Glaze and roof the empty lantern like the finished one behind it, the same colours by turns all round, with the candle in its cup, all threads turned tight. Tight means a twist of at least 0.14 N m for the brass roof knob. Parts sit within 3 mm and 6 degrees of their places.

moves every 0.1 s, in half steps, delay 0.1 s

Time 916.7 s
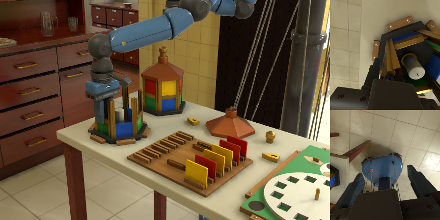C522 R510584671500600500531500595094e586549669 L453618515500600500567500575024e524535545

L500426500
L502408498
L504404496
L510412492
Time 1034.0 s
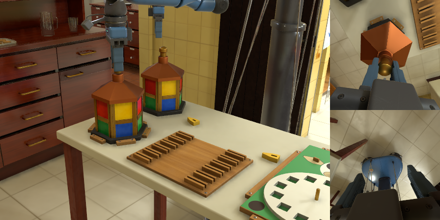C522 R493584682500600500495500600094e565549708 L464581528500600500521499402029e531520570

L500502500500594500500
L500502500500606500500
L500502500500608500500
L500502500500606500500
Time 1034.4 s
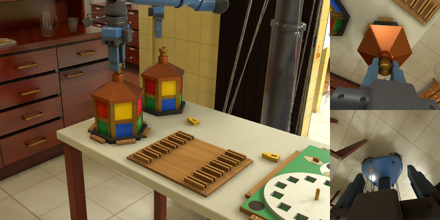C522 R493584682500600500495500600094e565549708 L464581528500600499449499414029e531520570

L500502500500608500500
L500502500500608498500
L500502500500608498500
L500502500500608500500
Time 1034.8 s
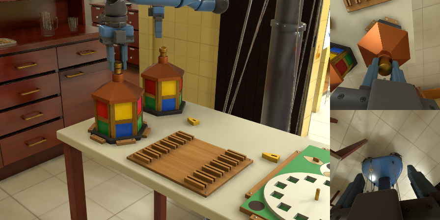C522 R493584682500600500495500600094e565549708 L464581528500600499402500478029e531520570

L500502500500608498500
L500502500500608498500
L500502500500606498500
L500502500500606498500
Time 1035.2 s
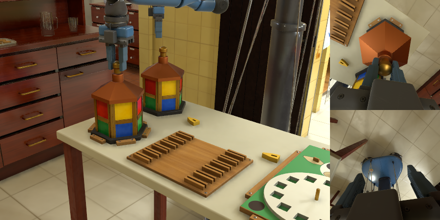C522 R493584682500600500495500600094e565549708 L464581528500600500417500556029e531520570

L500502500500608498500
L500502500500608498500
L500502500500608498500
L500502500498608500500
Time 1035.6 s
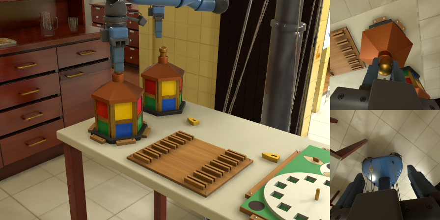C522 R493584682500600500495500600094e565549708 L464581528500600500473500596029e531520570

L500502500498608500500
L500502500500608500500
L500502500500608500500
L500502500498606500500
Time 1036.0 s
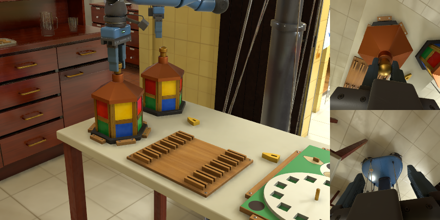C522 R493584682500600500495500600094e565549708 L464581527500600500561500580029e531520570

L500502500500606500500
L500502500500608500500
L502502500500608500500
L502502500500608500500
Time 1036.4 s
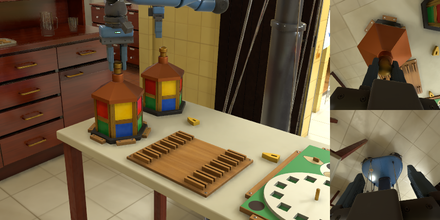C522 R493584682500600500495500600094e565549708 L464581527500600500599500511029e531520570

L500502500500608500500
L500502500500608500500
L500502500500600500500
L500502500500562500500
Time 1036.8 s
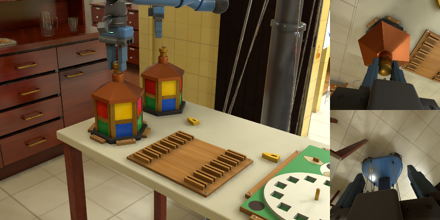C522 R493584682500600500495500600094e565549708 L464581528500600500583500444029e531520570

L502500500500522500500
hold
hold
L500500500498500500512
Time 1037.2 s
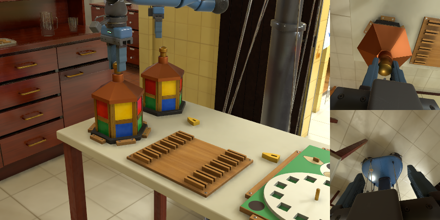C522 R493584682500600500495500600094e565549708 L464581528500600500571500430029e531520570

hold
hold
hold
hold
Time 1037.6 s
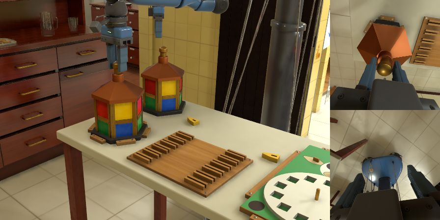C522 R493584682500600500495500600094e565549708 L464581527500600500571500430041e531520570

L500500500
L500500500500498500500
L500498500500484500500
L502498500500466500500
L502498500500434500500
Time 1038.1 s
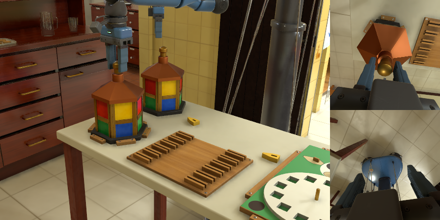C522 R493584682500600500495500600094e565549708 L464581527500600499577500436041e531520570

L500498500500406500500
L500498500500396500500
L500500500500394500500
L500500500500392500500
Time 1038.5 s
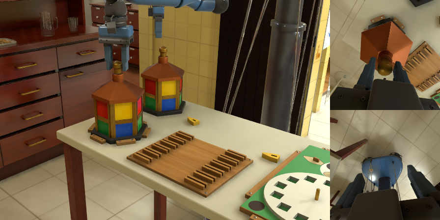C522 R493584682500600500495500600094e565549708 L464581527500600500600500499041e531520570

L500500500500392502500
L500500500500394502500
L502500500500392500500
L500498500500392500500
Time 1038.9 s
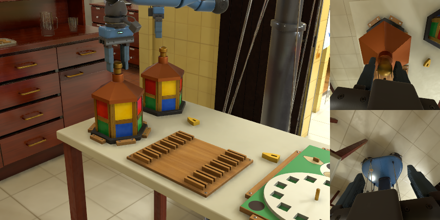C522 R493584682500600500495500600094e565549708 L464581527500600500569500572041e531520570

L500498500500394500500
L500500500500394500500
L502500500500392500500
L502500500500392500500
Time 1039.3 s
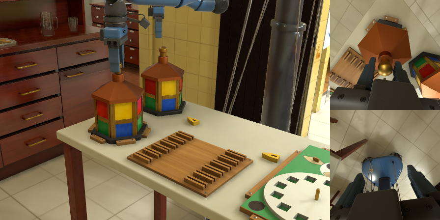C522 R493584682500600500495500600094e565549708 L464581527500600500495500600041e531520570

L500500500500392502500
L500498500500392502500
L500498500500392500500
L500500500500394500500
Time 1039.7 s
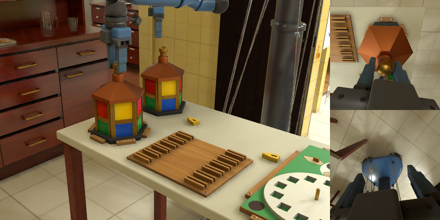C522 R493584682500600500495500600094e565549708 L464581527500600500424500565041e531520570

L500500502500394500500
L502500502500392500500
L500498500500392502500
L500498500500392502500
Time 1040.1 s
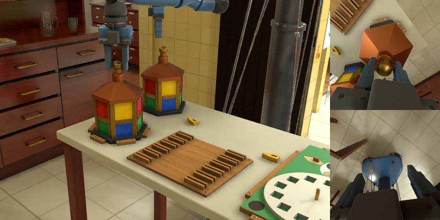C522 R493584682500600500495500600094e565549708 L464581527501600500400501500041e531520570

L502500500500392500500
L500500500500392500500
L500500500500394500500
L500498500500394500500
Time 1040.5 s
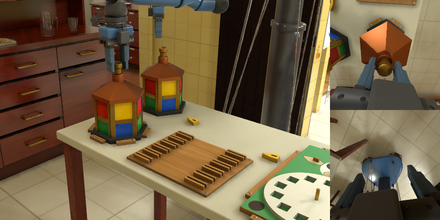C522 R493584682500600500495500600094e565549708 L464581527500600500440500420041e531520570

L500498500500392500500
L500500500500392502500
L500500500500400502500
L502500500500438500500
